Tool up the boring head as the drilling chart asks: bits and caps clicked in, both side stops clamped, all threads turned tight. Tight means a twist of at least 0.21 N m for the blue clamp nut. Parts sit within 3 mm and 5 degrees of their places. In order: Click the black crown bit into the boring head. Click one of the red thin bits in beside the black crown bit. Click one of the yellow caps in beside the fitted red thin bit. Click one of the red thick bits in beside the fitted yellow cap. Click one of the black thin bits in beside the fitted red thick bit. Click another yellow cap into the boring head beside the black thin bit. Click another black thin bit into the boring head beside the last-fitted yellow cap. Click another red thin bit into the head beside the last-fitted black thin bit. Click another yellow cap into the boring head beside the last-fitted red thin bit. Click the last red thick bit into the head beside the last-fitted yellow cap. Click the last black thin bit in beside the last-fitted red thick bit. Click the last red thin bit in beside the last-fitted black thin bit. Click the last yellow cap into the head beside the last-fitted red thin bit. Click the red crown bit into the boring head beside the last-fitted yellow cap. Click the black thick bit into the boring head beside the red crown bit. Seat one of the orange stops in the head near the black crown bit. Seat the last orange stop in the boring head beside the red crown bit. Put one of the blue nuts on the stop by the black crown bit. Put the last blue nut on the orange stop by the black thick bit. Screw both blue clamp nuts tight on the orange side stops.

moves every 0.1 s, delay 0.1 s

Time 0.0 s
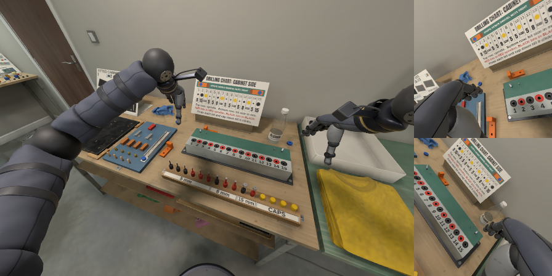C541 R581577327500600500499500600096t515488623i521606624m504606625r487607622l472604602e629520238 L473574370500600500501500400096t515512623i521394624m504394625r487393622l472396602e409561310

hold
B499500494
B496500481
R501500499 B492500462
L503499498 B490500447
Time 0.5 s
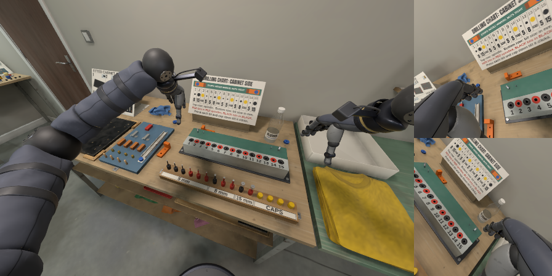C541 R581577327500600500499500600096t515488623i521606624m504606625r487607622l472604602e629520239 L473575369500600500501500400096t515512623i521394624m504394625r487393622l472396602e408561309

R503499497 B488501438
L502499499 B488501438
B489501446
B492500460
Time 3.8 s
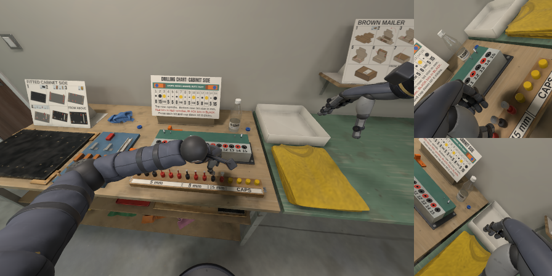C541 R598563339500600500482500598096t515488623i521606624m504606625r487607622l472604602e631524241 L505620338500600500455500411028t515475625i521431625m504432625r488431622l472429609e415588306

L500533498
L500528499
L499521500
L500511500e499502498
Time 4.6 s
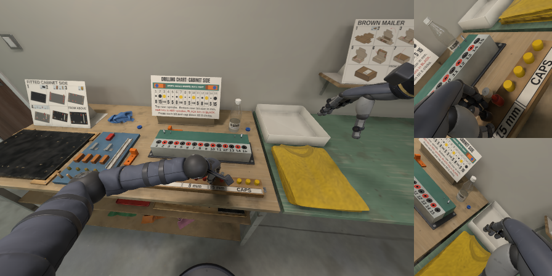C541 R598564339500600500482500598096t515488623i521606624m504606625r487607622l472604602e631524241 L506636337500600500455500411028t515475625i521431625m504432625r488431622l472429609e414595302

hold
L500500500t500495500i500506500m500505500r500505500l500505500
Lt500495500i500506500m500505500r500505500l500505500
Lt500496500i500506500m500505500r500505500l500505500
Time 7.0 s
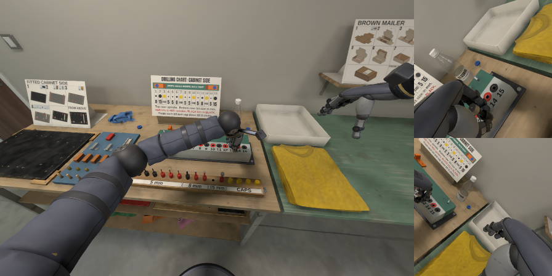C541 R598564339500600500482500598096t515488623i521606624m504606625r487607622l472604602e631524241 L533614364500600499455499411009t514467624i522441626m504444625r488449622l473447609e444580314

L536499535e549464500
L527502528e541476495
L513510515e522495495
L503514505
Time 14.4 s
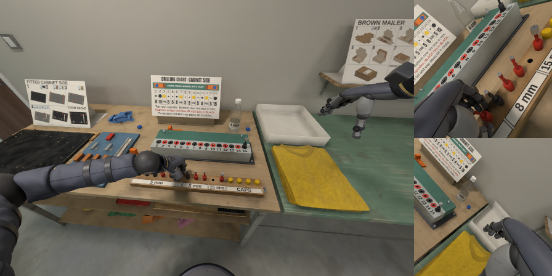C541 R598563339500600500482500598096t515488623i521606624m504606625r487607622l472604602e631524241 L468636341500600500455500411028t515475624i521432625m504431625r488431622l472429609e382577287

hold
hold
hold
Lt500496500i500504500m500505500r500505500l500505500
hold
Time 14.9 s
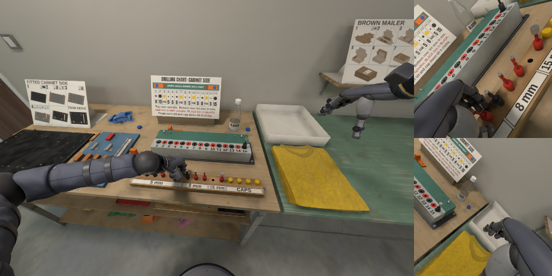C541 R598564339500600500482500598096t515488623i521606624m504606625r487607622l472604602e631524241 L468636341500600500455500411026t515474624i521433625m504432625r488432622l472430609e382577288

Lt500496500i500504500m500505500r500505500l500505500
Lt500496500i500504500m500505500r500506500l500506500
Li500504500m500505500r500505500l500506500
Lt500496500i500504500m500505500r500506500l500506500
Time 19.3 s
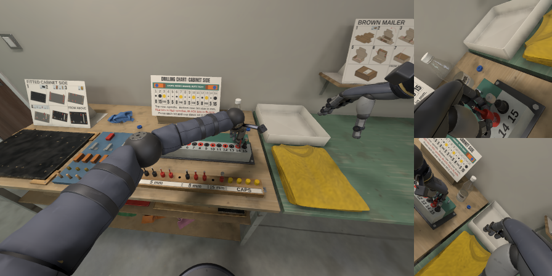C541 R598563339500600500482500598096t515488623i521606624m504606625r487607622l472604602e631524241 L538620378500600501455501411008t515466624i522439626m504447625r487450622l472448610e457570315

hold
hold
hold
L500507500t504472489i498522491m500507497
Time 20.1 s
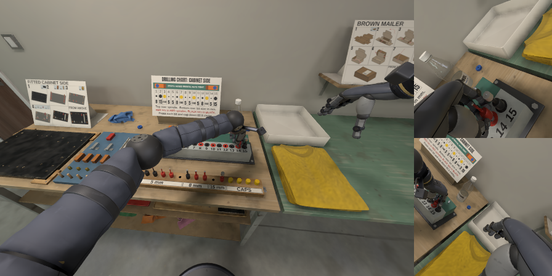C541 R598563339500600500482500598096t515488623i521606624m504606625r487607622l472604602e631524242 L539623379500600501455501411004t513463623i521437626m504451623r487450622l472448610e458571316

L501517502
hold
hold
L504507499
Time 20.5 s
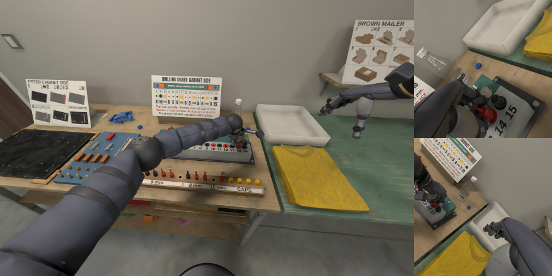C541 R598563339500600500482500598096t515488623i521606624m504606625r487607622l472604602e632524241 L538625379501600502455502411001t511463623i522440626m505454622r487450622l472448610e458573315

L504503499
L504500499
L504498499
L504497499
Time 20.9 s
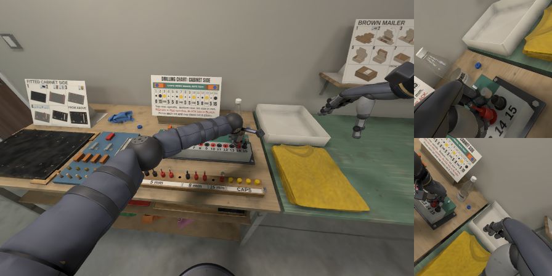C541 R598563339500600500482500598096t515488623i521606624m504606625r487607622l472604602e631524241 L538625378500600501455501411001t511463623i523440626m505454622r487450622l472448610e457573315

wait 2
Lt504485495i498510497m500501500
Lt500499500i500500501m500501500
Lt500501500i500499500m500498500r500498500l500498500
Lt501502500i501497500m500497500r500497500l500497500
Lt501503499i500496499m500495500r500495500l500495500
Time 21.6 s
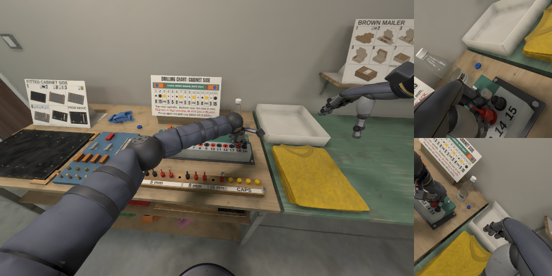C541 R598563339500600500482500598096t515488623i521606624m504606625r487607622l472604602e631524241 L538625378500600501455501411004t510466623i522439627m505453622r487449622l472448610e457572315

Lt503507500i500493499m500490501r500492499l500488500
Lt504510501i499494499m500483502r500488500l500487500
Lt504508501m500483502r500491500
Lt503502501i499499500m500485502r500490500l501492500
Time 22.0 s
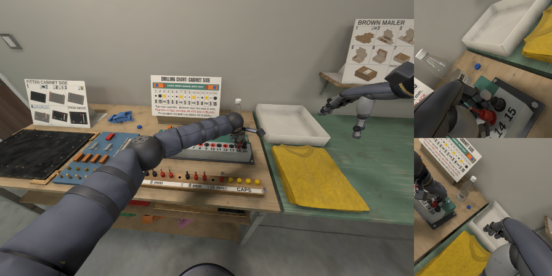C541 R598563339500600500482500598096t515488623i521606624m504606625r487607622l472604602e631524241 L538624378500600501455501411020t512473623i522432625m505443623r487441621l472437610e457572315

L499500500m500494502
L499499500m500500501r500496500
L499496499499500500500e499494501
L500495499
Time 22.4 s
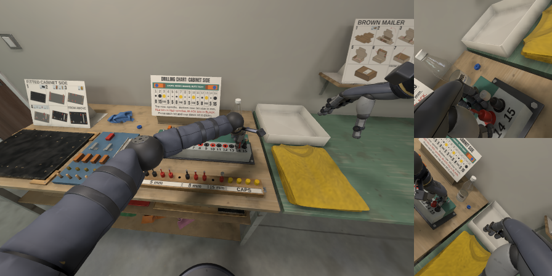C541 R598563339500600500482500598096t515488623i521606624m504606625r487607622l472604602e631524241 L538624378500600501455501411029t515475624i521431625m504430625r487431621l473429610e457572315

hold
L500499500
hold
hold
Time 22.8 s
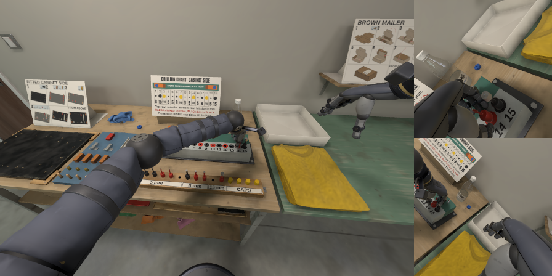C541 R598563339500600500482500598096t515488623i521606624m504606625r487607622l472604602e631524241 L538623378500600500455500411028t515475624i521431625m505432625r487431622l473429610e457571315

Lt500495500i500505500m499504500r500505500l500504500
L500500499
Li500505500m500504500r500505500l500505500
Lt500496500i500506500m500504500r500505500l500506500
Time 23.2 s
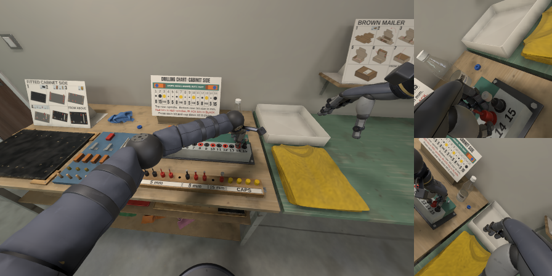C541 R598563339500600500482500598096t515488623i521606624m504606625r487607622l472604602e631524241 L538623378500600500455500411020t515471624i521436625m504435625r487435622l473432610e457571315

Li500505500m500504500r500505500l500506500
Lt500499500i500506500m500504500r500505500l500506500
Lt500502500i500501499m500504500r500505500l500506499
Lm500504500r500505500l500506499
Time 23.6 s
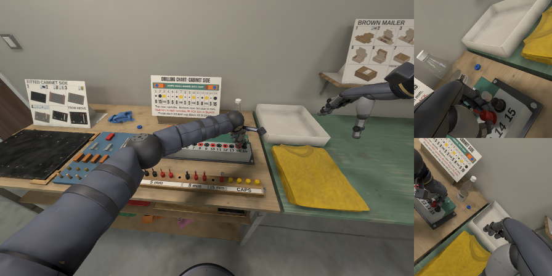C541 R598563339500600500482500598096t515488623i521606624m504606625r487607622l472604602e631524241 L538623378500600500455500411015t515470625i522440626m504440625r487441622l473440610e457571315

Lm500504500r500505500l500506500
Lm500505500r500505500
Li499499500m500505500r500504500l500503500
Lt500493499i499502500m500501500r500499500l500498500
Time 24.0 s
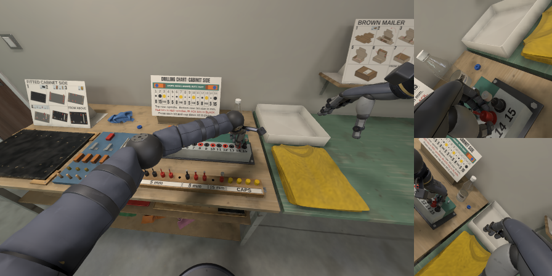C541 R598563339500600500482500598096t515488623i521606624m504606625r487607622l472604602e631524241 L538623378500600500455500411014t515471624i522439625m504444626r487447622l472446609e457571315

Lt501484496i499506498m501502498r500498500
Lt501482495i500508498m501503498
L500501500t502482494i500509497m501505497
L500502500t502480492i500512495m500507496
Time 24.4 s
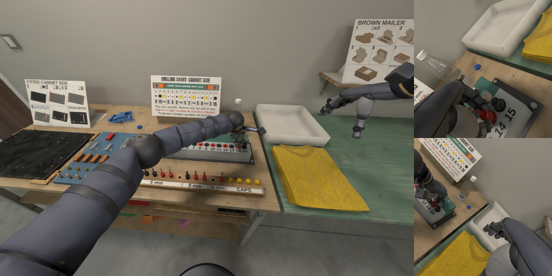C541 R598563339500600500482500598096t515488623i521606624m504606625r487607622l472604602e631524241 L538623378500600500455500411011t515468624i521440625m504444625r487446622l472444609e457571315

L500506500t502478492i499513495
L500510500t503476491i499514495m500508496
L500514500t503473489i498516494m501508496
L500516500t504470486i499518493m501509496
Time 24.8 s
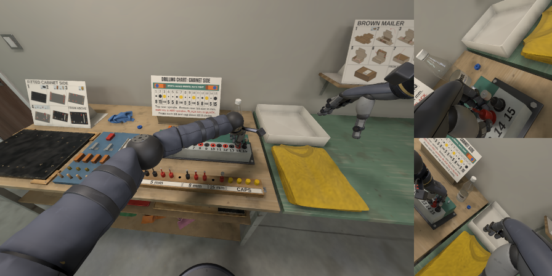C541 R598563339500600500482500598096t515488623i521606624m504606625r487607622l472604602e631524241 L538624378500600500455501411009t515466623i522440625m504445624r487446622l472444609e458572316

L500516500
L501513501t504470486i499517493m501508496
L501509501
L501504501
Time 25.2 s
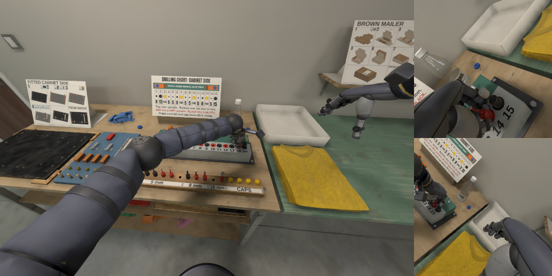C541 R598563339500600500482500598096t515488623i521606624m504606625r487607622l472604602e632525242 L538626379501600501455501411008t515466623i523440625m504445624r487446622l472444609e458573316

L501500501
L501497501
L501496501
hold
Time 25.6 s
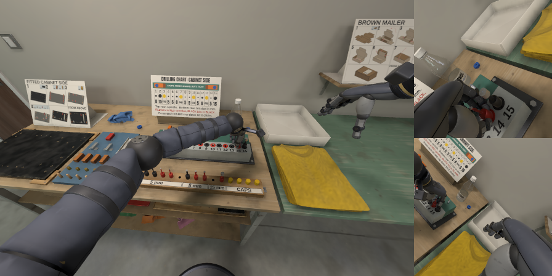C541 R598563339500600500482500598096t515488623i521606624m504606625r487607622l472604602e631524241 L538625377500600500455500411008t516466623i522439625m504445625r487446622l472444609e457572315

hold
Lt501484495i499509497m500504498
Lt501500500i500501500m500501500
Lt500501500i500499500m500498500r500498500l500498500
Lt500502500i500497500m500497500r500497500l500497500
Lt500502500i500496500m500496500r500495500l500495500
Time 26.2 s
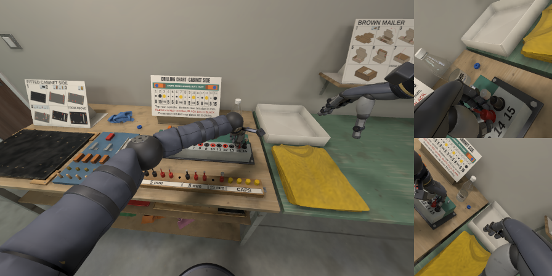C541 R598563339500600500482500598096t515488623i521606624m504606625r487607622l472604602e631524241 L538625378500600500455500411013t516469624i523438625m504443625r487445622l472443609e457572315

Lt500506500i500493500m500490500r500489500l500493500
Lt500506500i499496500m500490500r500488500l499488500
Lt500504500l500492500
Ll501494500
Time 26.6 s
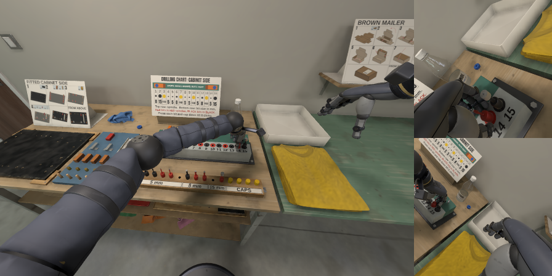C541 R598563339500600500482500598096t515488623i521606624m504606625r487607622l472604602e631524241 L538624378500600500455500411026t515474624i522432625m504433625r487433622l472433610e457572315

L500500499i499500500
hold
hold
L499492500
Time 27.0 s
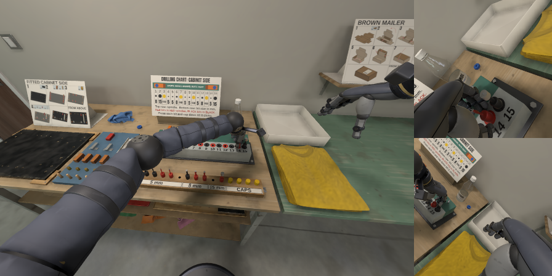C541 R598563339500600500482500598096t515488623i521606624m504606625r487607622l472604602e631524241 L538624378500600500455500411028t515475624i521432625m504432625r487431622l473429610e457572315

L499478500
L501465496
L504458487e496476504
L508468474
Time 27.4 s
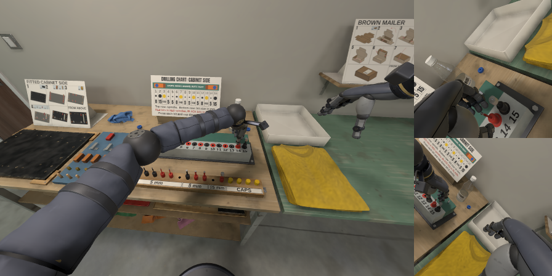C541 R598564339500600500482500598096t515488623i521606624m504606625r487607622l472604602e631524241 L539614376500600500455500411028t515475624i521432625m504432625r487431622l473429610e456568316

L513488460
L516505450
L517511447
L517511447e506503499
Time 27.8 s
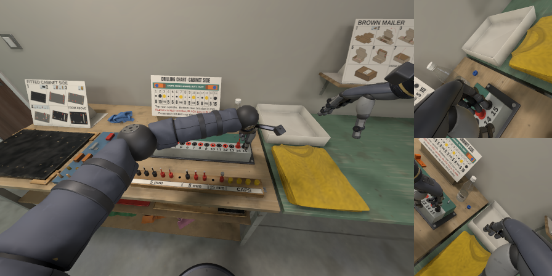C541 R598563339500600500482500598096t515488623i521606624m504606625r487607622l472604602e631524241 L544610359500600500455500411028t515475624i521432625m504432625r487431622l473429610e454564316

L517510447
L515515452
L513526458
L509536471
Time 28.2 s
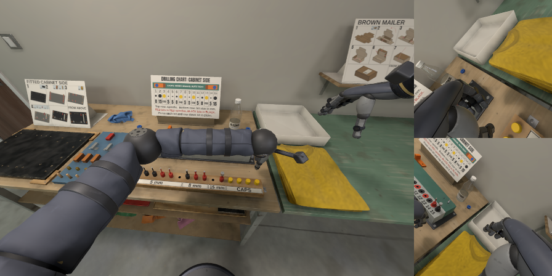C541 R598563339500600500482500598096t515488623i521606624m504606625r487607622l472604602e631524241 L551615338500600500455500411028t515475624i521432625m504432625r487431622l473429610e457567316

L504543487e505530493
L501541497e501533492
L500533500e500529492
L500521500e500520494
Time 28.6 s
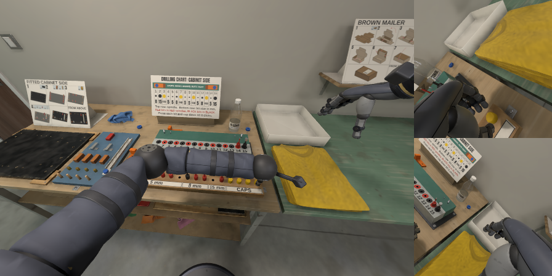C541 R598563339500600500482500598096t515488623i521606624m504606625r487607622l472604602e631524241 L553632332500600500455500411028t515475624i521432625m504432625r487431622l473429610e460578313

Le499510497
hold
L499500500
hold
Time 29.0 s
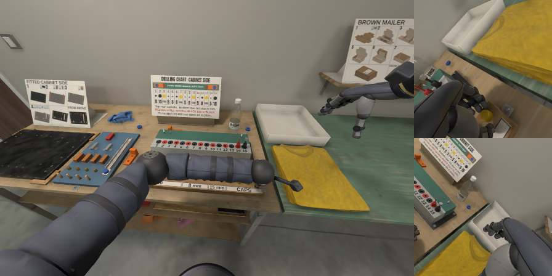C541 R598563339500600500482500598096t515488623i521606624m504606625r487607622l472604602e631524241 L553636332500600500455500411028t515475624i521432625m504432625r487431622l473429610e460584311

hold
L501499501
L501499503
hold
hold
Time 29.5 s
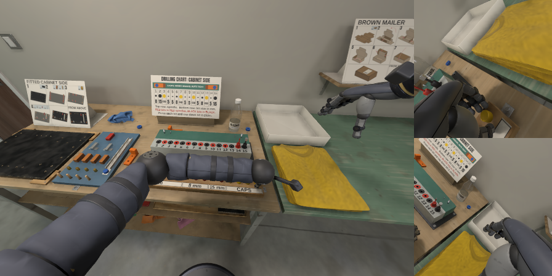C541 R598563339500600500482500598096t515488623i521606624m504606625r487607622l472604602e631524241 L553636333500600500455500411028t515475624i521432625m504432625r487431622l473429610e460584311

hold
Lt500497500i500504500m500504500r500506500l500504500
hold
Lt500497500i500505500m500504500r500506500l500505500
Lt499497500i500505500m500505500r500506500l500505500
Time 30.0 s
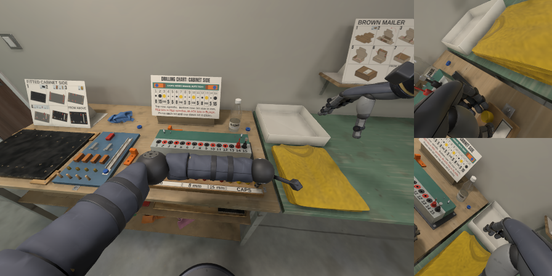C541 R598563339500600500482500598096t515488623i521606624m504606625r487607622l472604602e631524241 L553636333500600500455500411023t516473624i521435625m504435625r487435622l473432610e460584311

Li500505500r500506500l500506500
Lt500497500i500505500m500505500r500506500l500506500
Lt500502500i500500499m500505500r500506500l500506500
Li500499499m500505500r500506500l500506500
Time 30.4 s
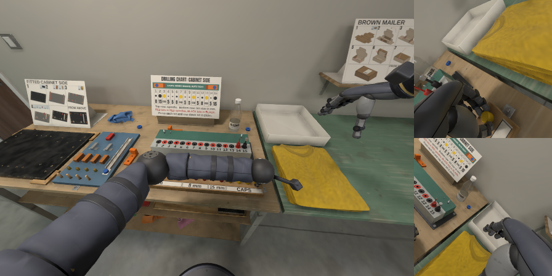C541 R598563339500600500482500598096t515488623i521606624m504606625r487607622l472604602e631524241 L553636333500600500455500411016t515471624i521439626m504440625r487442622l473439610e460584311

Lt501496499i500503499m500500499r500502500
Lt501487497i500508498m500502498
Lt501486497i499509498
Lt501486497i499509498m500504499
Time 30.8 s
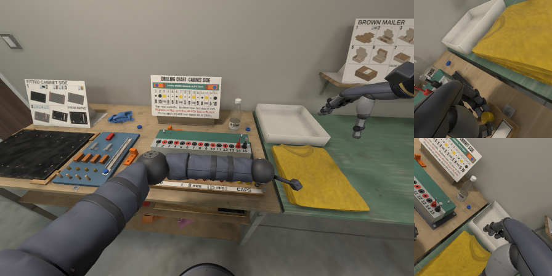C541 R598563339500600500482500598096t515488623i521606624m504606625r487607622l472604602e631524241 L553636333500600500455500411014t515470624i521440625m504441625r487446622l473445610e460584311

L500493500t502486496i499510497m500504498
L500481500t502485496i499511497m500505498r500501500
L500467500t502484495i499512496m500506498
L499457500
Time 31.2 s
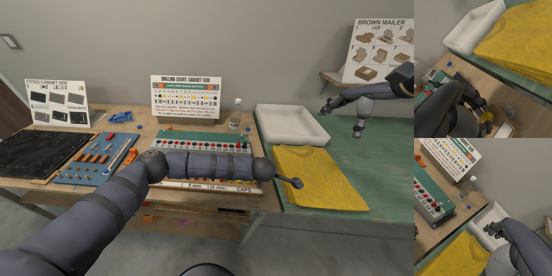C541 R598563339500600500482500598096t515488623i521606624m504606625r487607622l472604602e631524241 L553632333500600500455500411013t515469624i521440626m504441625r487446622l473445610e460582312

L498452503t502483495e499472507
L496452508i500512496e495458509
L490462520e491462508
L483479534t502482494i499513495e484471506
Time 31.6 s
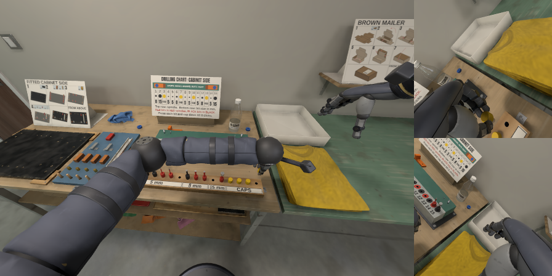C541 R598563339500600500482500598096t515488623i521606624m504606625r487607622l472604602e631524241 L552613335500600500455500411013t515469624i521441626m503442625r487447622l473445610e459570315

L478491543i499513495e481481505
L477496547t502481494e481492503
L477497547i499514495e485498502
L477496546t502480493e488504501
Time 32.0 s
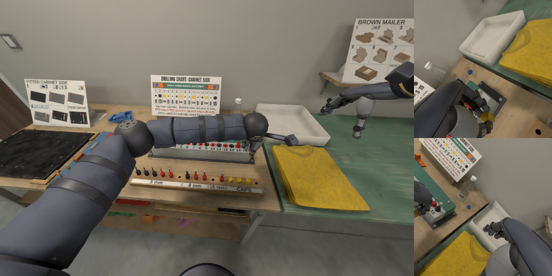C541 R598563339500600500482500598096t515488623i521606624m504606625r487607622l472604602e631524241 L544607351500600500455500411012t515469624i522441626m503442625r487447622l473445610e453561317

L477498545t503479492i499515494m501506497
L477499546t503479493
L480506540
L486521527
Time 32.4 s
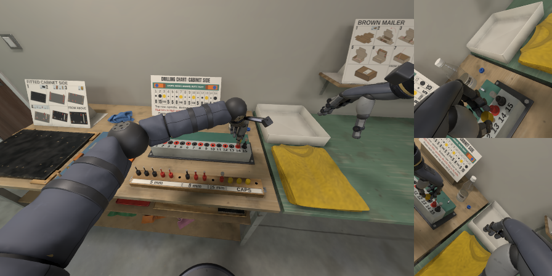C541 R598563339500600500482500598096t515488623i521606624m504606625r487607622l472604602e631524241 L534606371500600499455499411012t514469624i522441626m504442625r487447622l473445610e449563317

L493529514
L498527505
L500517501
L500508499
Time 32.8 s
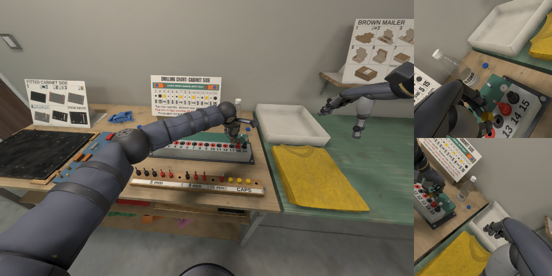C541 R598563339500600500482500598096t515488623i521606624m504606625r487607622l472604602e631524241 L530616379500600499455499411012t514469624i522441626m504442625r487447622l473445610e449568316

hold
hold
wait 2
L501501500
L501502500
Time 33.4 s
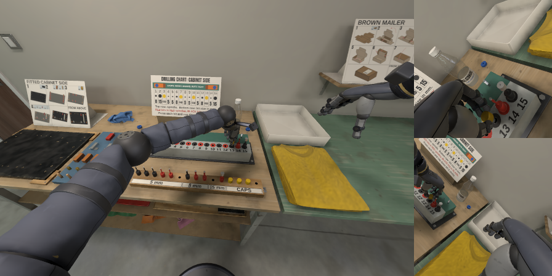C541 R598563339500600500482500598096t515488623i521606624m504606625r487607622l472604602e631524241 L530618379500600500455500411012t514469624i522441626m504442625r487447622l473445610e449570316

L500504499
L500505499
L500505500
L500503500t504479493i498516494m500506498
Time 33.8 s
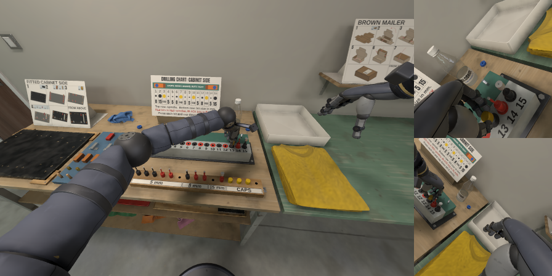C541 R598563339500600500482500598096t515488623i521606624m504606625r487607622l472604602e631524241 L531620378500600500455500411012t514469624i522441626m504442625r487447622l473445610e449571316

hold
hold
L499506500t505476491i497518492m501507497
L500512500t505471488i497520491m501508496e500503499
